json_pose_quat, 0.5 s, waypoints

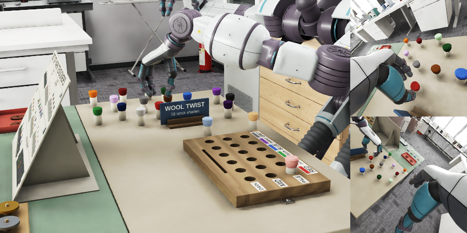R 470 -365 1157, 0 0 -100, 100 0 0, 119, tips 21 -14 152, 30 130 154, 6 130 155. L 780 -51 947, -1 0 -100, -48 88 0, 39, tips 21 -28 154, 34 -88 155, 9 -88 154. Base. Camera 1621 1328 1366, -52 -80 -30, -83 55 -4
{"right": {"position": [0.470, -0.365, 1.157], "rotation": [0.000, 0.707, 0.707, 0.000], "gripper": 0.119, "thumb": [0.021, -0.014, 0.152], "index": [0.030, 0.130, 0.154], "middle": [0.006, 0.130, 0.155]}, "left": {"position": [0.780, -0.051, 0.947], "rotation": [0.003, 0.247, -0.969, 0.000], "gripper": 0.039, "thumb": [0.021, -0.028, 0.154], "index": [0.034, -0.088, 0.155], "middle": [0.009, -0.088, 0.154]}, "base": [0.000, 0.000, 0.000]}

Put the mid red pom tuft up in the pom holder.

{"right": {"position": [0.471, -0.363, 1.157]}, "left": {"position": [0.780, -0.057, 0.938], "rotation": [0.001, 0.247, -0.969, 0.001], "gripper": 0.040, "middle": [0.009, -0.089, 0.154]}}
